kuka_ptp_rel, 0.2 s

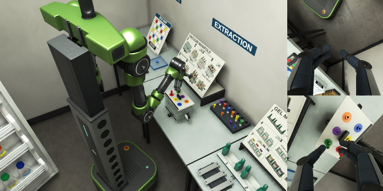R joints -1 -3 127 13 -91 161, 452 -197 1012, -8 -4 -100, -91 -40 8, 36, tips 0 -34 150, 12 19 146, -12 19 147. L joints 58 -16 128 -28 -95 -125, 202 482 946, 7 -12 -99, -50 86 -14, 22, tips 0 20 146, 12 -19 146, -12 -18 146. Torso joints 712. Base. Camera -482 -950 2148, 45 54 -71, 72 -69 -7

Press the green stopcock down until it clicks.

R: PTP_REL {A1 5.30, A2 2.81, A3 -4.07, A4 6.40, A5 -2.57, A6 -10.30}
R: GRIP(27.9)
R: SET_thumb({thumb_x 0.0, thumb_y 13.8, thumb_z -3.1})
L: PTP_REL {A1 -0.02, A2 -0.06, A3 0.01, A4 -0.01, A5 0.05, A6 0.05}
L: GRIP(22.3)
